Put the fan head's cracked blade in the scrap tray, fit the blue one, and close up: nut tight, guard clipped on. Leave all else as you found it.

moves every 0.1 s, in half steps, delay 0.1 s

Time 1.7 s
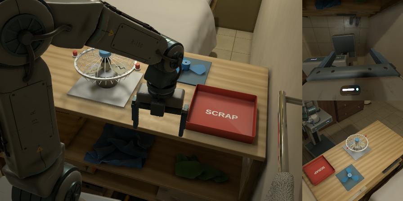C539 R509649397500600499598500479110e453548344

hold
B501500502
B502500509
B504500519
B506500530
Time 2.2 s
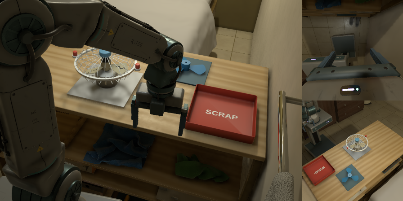C539 R508649398499600500598500480110e453548344

R499500502 B508500540
B510500549
B511501557
B513501564
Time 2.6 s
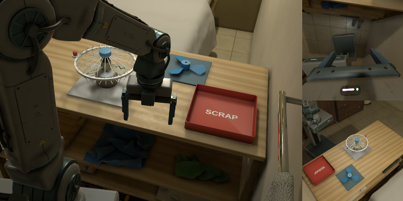C539 R499649410500600499600500493110e452548349

B515501570
B516501575
R499500502 B517501581
B517501585
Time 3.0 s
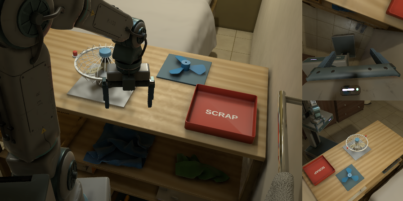C539 R483649425500600499599500514110e450548356

B518502589
B519502590
B519502591
B519502588
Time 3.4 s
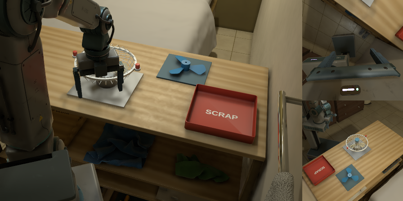C539 R460649438500600499593500538110e445548363

B518502587
B518502584
B517502580
B516502575
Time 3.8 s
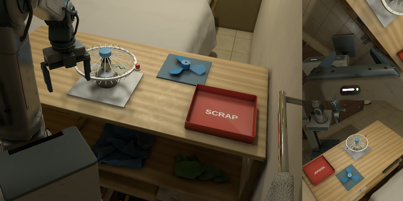C539 R435649446500600499581500558110e438548369

B514501569
B513501562
B511501555
B510501547
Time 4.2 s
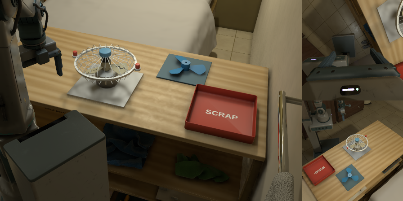C539 R416649447500600499570500572110e433548372

B508501538
R503500499 B506501529
B504501519
B502501509
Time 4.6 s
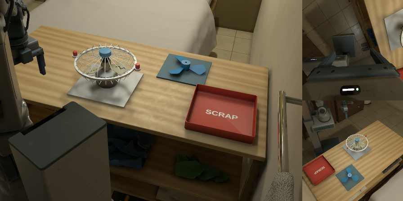C539 R407649446500600499563500578110e430548373

B501501499
B502501490
B505501479
R502500501 B509500468
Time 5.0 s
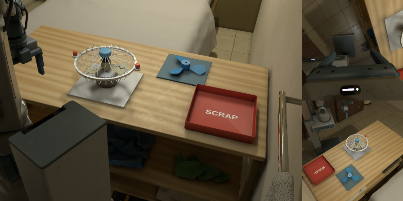C539 R408649447500600499564500577110e429548374

B511500458
B513500449
B515500442
B518500433
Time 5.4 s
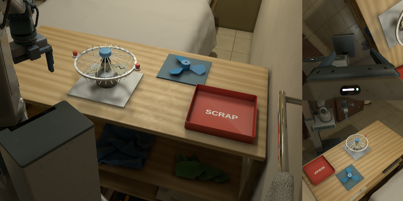C539 R415649454500600499573500568110e427548378

B520499426
B522499418
R502500501 B523499412
B524498408
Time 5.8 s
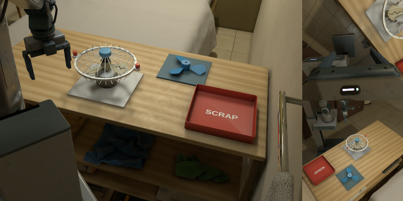C539 R427649462500600499585500553110e424548385

B524498404
B525498403
B526498404
B526497403
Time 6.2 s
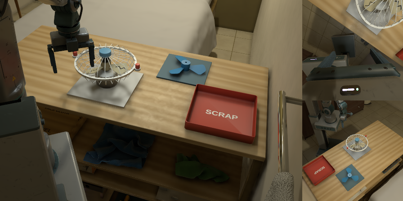C539 R445649468500600499595500530110e423548395

B525497403
B524497406
B524497413
B523498419
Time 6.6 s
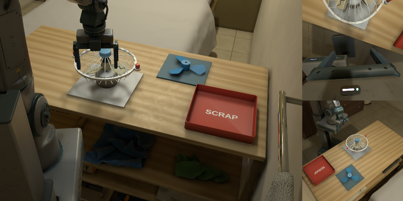C539 R464649470500600499600500506110e425548404

B521498425
B519498431
B517498438
B515498447
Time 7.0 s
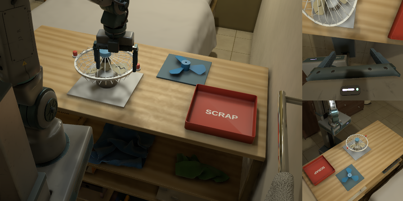C539 R478649468500600499599500486110e427548411

B512499457
R498500499 B510499466
B507499476
B504499485
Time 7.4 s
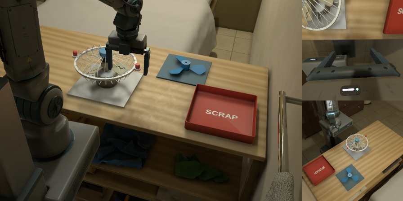C539 R486649466499600500597500476110e429548414

R499500502
hold
hold
hold
